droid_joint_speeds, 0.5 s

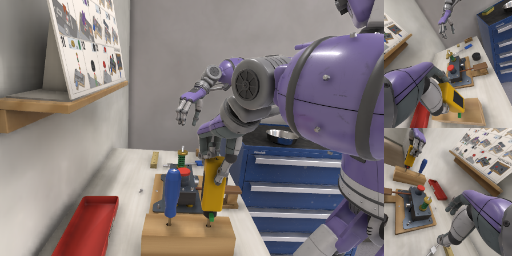R joints 96 96 -84 112 121 -38 -47, 430 -343 194, 15 15 -98, 71 67 21, 60, tips 15 10 124, 24 84 126, 6 84 125, -10 40 66. L joints 104 56 -84 121 92 -52 -8, 420 76 198, -3 -5 -100, -33 94 -4, 33, tips -2 -23 122, 24 -67 125, 8 -75 126, -10 -43 56. Torso joints 453. Base. Camera 552 501 403, -16 -95 -26, -99 14 9

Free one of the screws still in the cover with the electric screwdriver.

[0.00, 0.00, 0.00, 0.00, 0.00, 0.00, 0.00, 0.38, 0.000, 0.000, 0.000, 0.000, 0.000, 0.000, 0.000, 0.000, 0.000, 0.000, 0.000, 0.000, 0.00, 0.00, 0.00, 0.00, 0.00, 0.00, 0.00, 0.57, -0.011, 0.054, 0.010, 0.004, -0.032, 0.007, 0.000, -0.034, 0.007, 0.000, 0.000, 0.000, 0.000, 0.000, 0.000, 0.000]
